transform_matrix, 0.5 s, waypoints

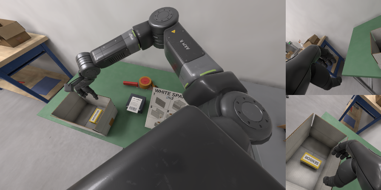R 442 50 231, -17 -1 -99, 77 63 -13, 64, tips 15 7 125, 21 86 125, 4 86 125, -12 87 122, -28 89 109. L 422 419 335, 32 -11 -94, -88 32 -34, 40, tips 15 -20 125, 21 -74 125, 4 -75 125, -12 -74 121, -27 -77 109. Base. Head -34 57. Camera 50 -35 675, 45 -31 -84, -55 -83 0
right matrix: -0.622 0.766 -0.165 0.442 0.777 0.630 -0.006 0.050 0.099 -0.132 -0.986 0.231; gripper: 0.064; thumb: 0.015 0.007 0.125; index: 0.021 0.086 0.125; middle: 0.004 0.086 0.125; ring: -0.012 0.087 0.122; little: -0.028 0.089 0.109
left matrix: -0.342 -0.884 0.320 0.422 -0.940 0.323 -0.115 0.419 -0.002 -0.340 -0.941 0.335; gripper: 0.040; thumb: 0.015 -0.020 0.125; index: 0.021 -0.074 0.125; middle: 0.004 -0.075 0.125; ring: -0.012 -0.074 0.121; little: -0.027 -0.077 0.109
base: 0.000 0.000 0.000
head: -0.587 0.992

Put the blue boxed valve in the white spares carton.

right matrix: -0.478 0.874 -0.087 0.472 0.866 0.486 0.117 -0.149 0.145 -0.019 -0.989 0.218; index: 0.020 0.086 0.125
left matrix: -0.342 -0.884 0.320 0.423 -0.940 0.323 -0.114 0.418 -0.003 -0.339 -0.941 0.335
